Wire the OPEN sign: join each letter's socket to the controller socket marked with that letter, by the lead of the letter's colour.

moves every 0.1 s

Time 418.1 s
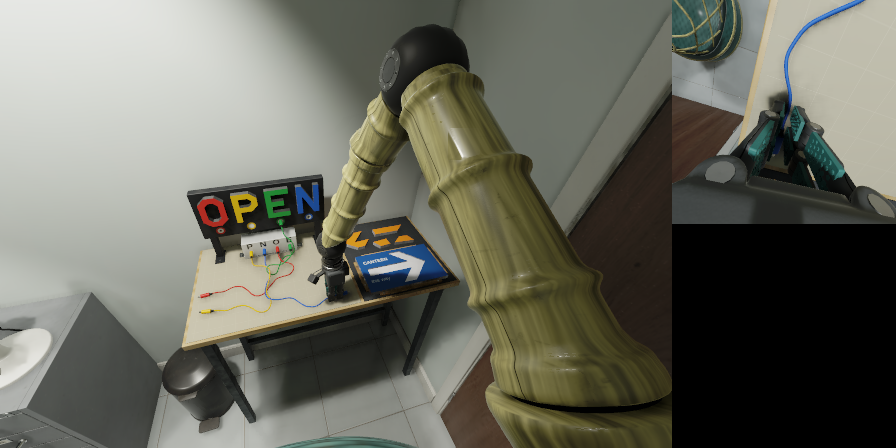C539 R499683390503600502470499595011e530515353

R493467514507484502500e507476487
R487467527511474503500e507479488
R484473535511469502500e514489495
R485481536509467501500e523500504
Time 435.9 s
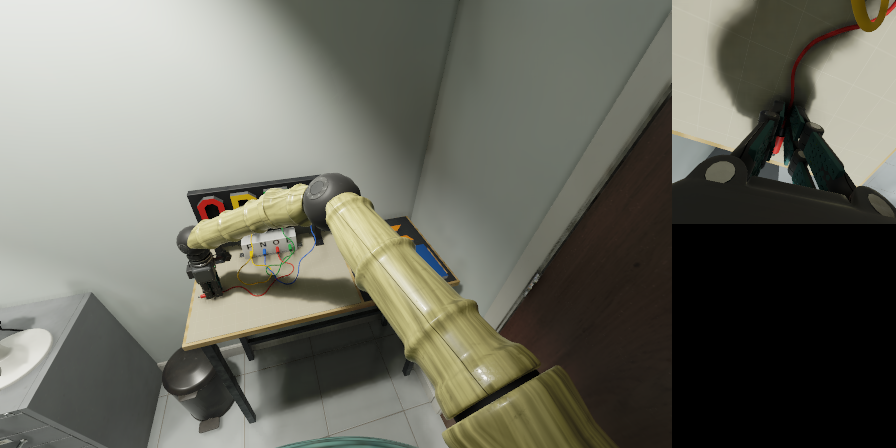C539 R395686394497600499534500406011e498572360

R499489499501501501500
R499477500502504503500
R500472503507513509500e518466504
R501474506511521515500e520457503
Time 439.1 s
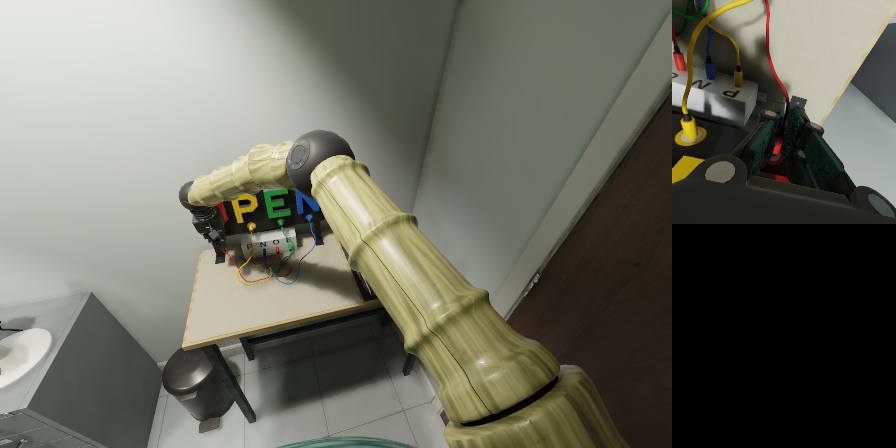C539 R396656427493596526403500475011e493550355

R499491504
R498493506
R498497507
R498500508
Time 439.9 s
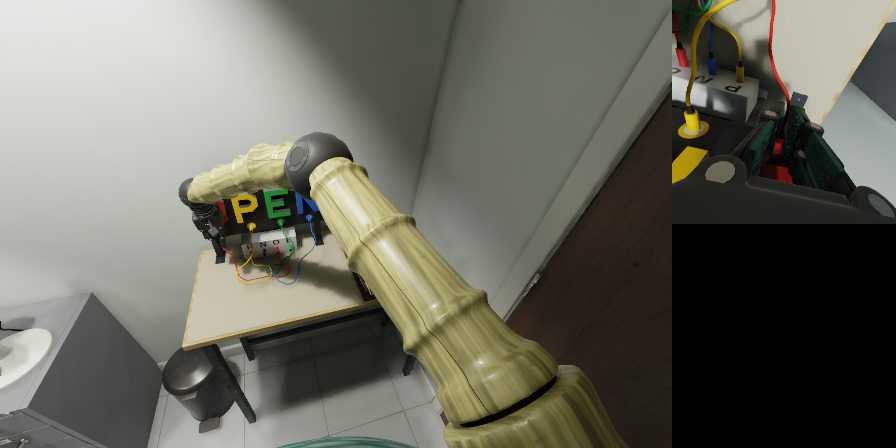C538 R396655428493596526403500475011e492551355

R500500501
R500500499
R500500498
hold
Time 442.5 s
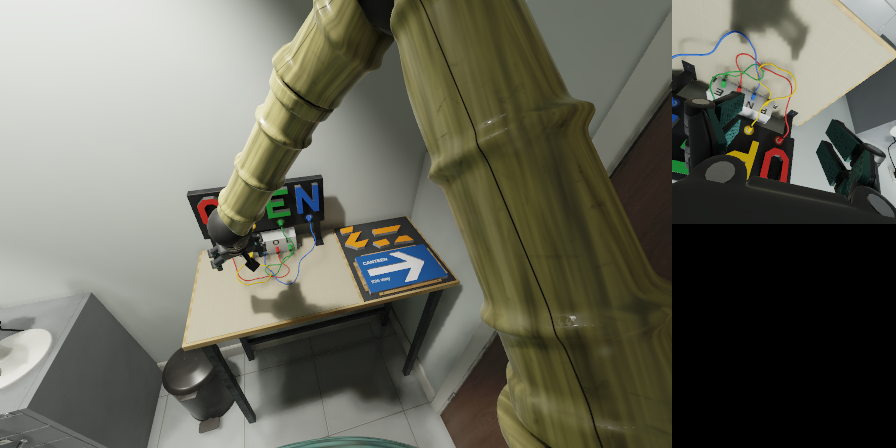C539 R432633384474584548412500453100e516490330

hold
hold
hold
hold
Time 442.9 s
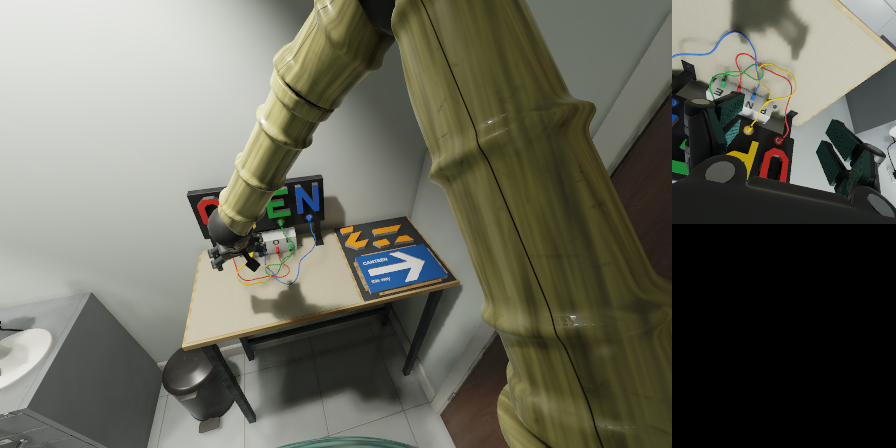C539 R432633384475584548412500453100e516490330

hold
hold
hold
hold
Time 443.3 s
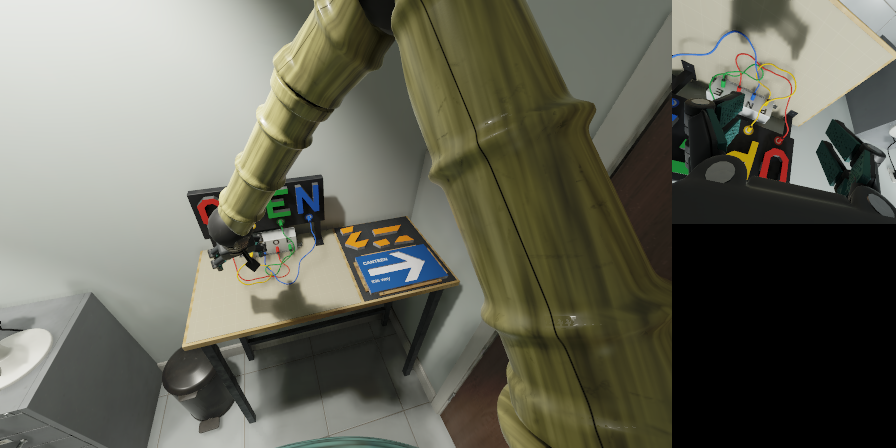C539 R432633384475584548412500453100e516490330

hold
hold
hold
hold
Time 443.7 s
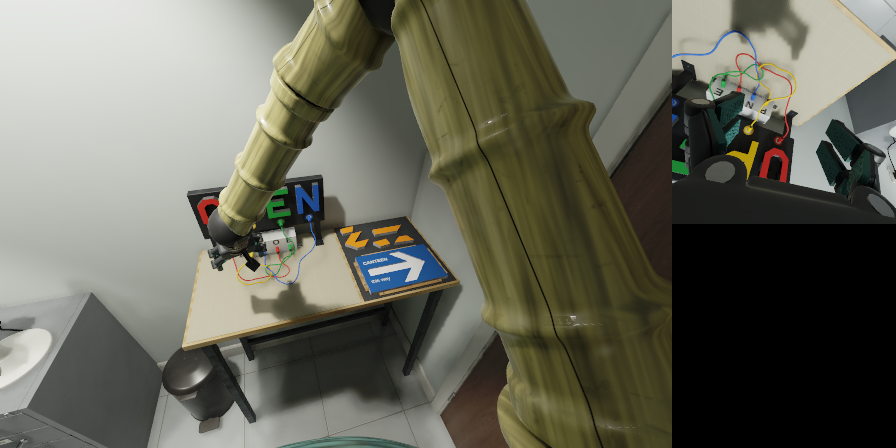C539 R432633384475584548412500453100e516490330

done
